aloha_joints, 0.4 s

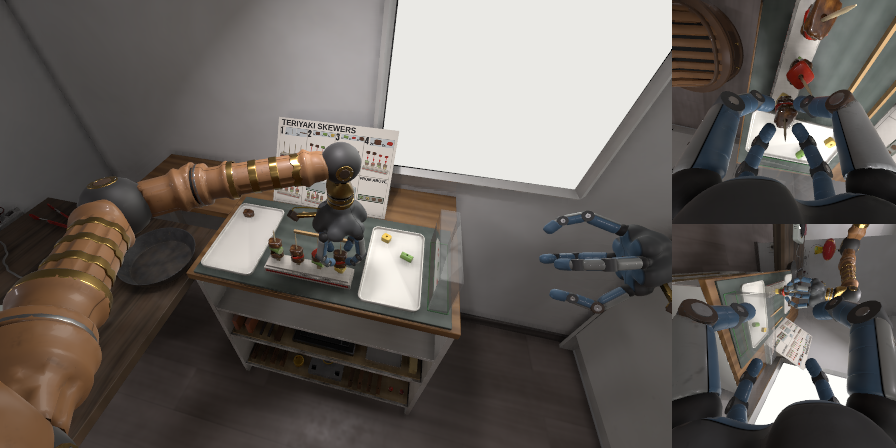R joints 87 50 -67 99 122 -95 -22, 562 -392 260, 12 94 -33, 73 14 67, 112, tips 0 -66 179, 66 0 179, 0 66 178, -66 0 178. L joints 33 78 -90 106 78 -93 -52, 638 63 129, 0 0 -100, 57 82 0, 45, tips 0 32 179, 31 0 179, 0 -32 179, -31 0 179. Torso joints 352. Base. Head 7 45. Camera 118 7 759, 70 9 -71, 12 -99 0
[0.577, 1.362, -1.565, 1.849, 1.364, -1.632, -0.909, 0.23, 0.000, 0.032, 0.179, 0.031, 0.000, 0.179, 0.000, -0.032, 0.179, -0.031, 0.000, 0.179, 1.518, 0.880, -1.175, 1.733, 2.129, -1.655, -0.388, 0.57, 0.000, -0.066, 0.179, 0.066, 0.000, 0.179, 0.000, 0.066, 0.178, -0.066, 0.000, 0.178, 0.352, 0.000, 0.000, 0.000, 0.121, 0.779]

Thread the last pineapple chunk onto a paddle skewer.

[0.562, 1.426, -1.496, 1.852, 1.443, -1.681, -0.897, 0.23, 0.000, 0.033, 0.179, 0.031, 0.000, 0.179, 0.000, -0.032, 0.179, -0.032, 0.000, 0.178, 1.518, 0.879, -1.175, 1.732, 2.128, -1.656, -0.389, 0.57, 0.000, -0.065, 0.179, 0.066, 0.000, 0.178, 0.000, 0.066, 0.178, -0.066, 0.000, 0.178, 0.352, 0.000, 0.000, 0.000, 0.122, 0.779]
